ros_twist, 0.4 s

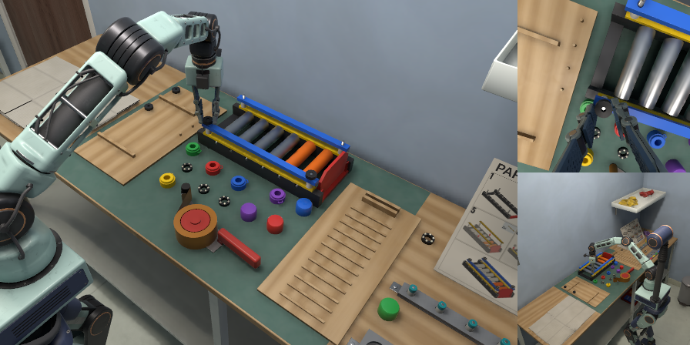R 647 75 120, 0 1 -100, 57 -82 -1, 27. Base. Camera -102 -668 924, 57 42 -70, 61 -79 2

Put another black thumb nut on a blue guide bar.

twist: {linear: {x: -0.002, y: 0.003, z: 0.002}, angular: {x: -0.01, y: -0.01, z: -0.27}}
gripper: {position: 0.040}
cmd_vel: {linear: {x: 0.000, y: 0.000}, angular: {z: 0.000}}
